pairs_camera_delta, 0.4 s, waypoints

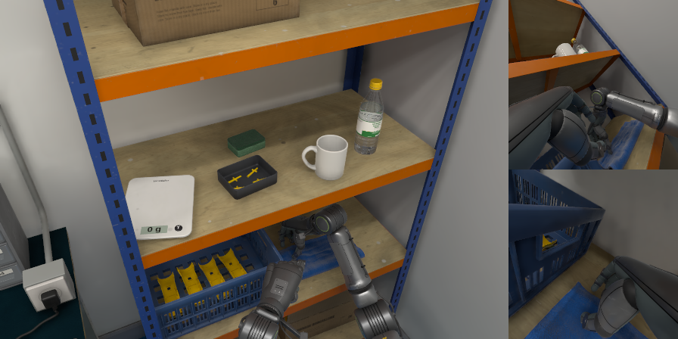R 116 269 1482, -15 82 55, -56 -53 64, 28, tips 17 23 147, 18 87 149, 8 52 88, -12 48 78, -26 47 71. L 120 296 1192, 29 15 95, -27 96 -7, 25, tips 18 -26 148, 18 -86 149, 7 -52 89, -12 -48 79, -25 -46 71. Camera 1682, -2 -79 -62

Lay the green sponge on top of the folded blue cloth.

R: position x=-3 y=-19 z=-9 rotation rx=+0.1 ry=+0.0 rz=+0.0 grip=+1 thumb thumb_x=+1 thumb_y=+0 thumb_z=+1 index index_x=+0 index_y=+0 index_z=+0 middle middle_x=+0 middle_y=+0 middle_z=+0 ring ring_x=+0 ring_y=+0 ring_z=+0 little little_x=+0 little_y=+0 little_z=+0 | L: position x=+0 y=+0 z=+0 grip=+1 thumb thumb_x=+0 thumb_y=+1 thumb_z=+0 index index_x=-1 index_y=+0 index_z=+0 middle middle_x=+0 middle_y=+0 middle_z=+0 ring ring_x=+0 ring_y=+0 ring_z=+0 little little_x=+0 little_y=+0 little_z=+0
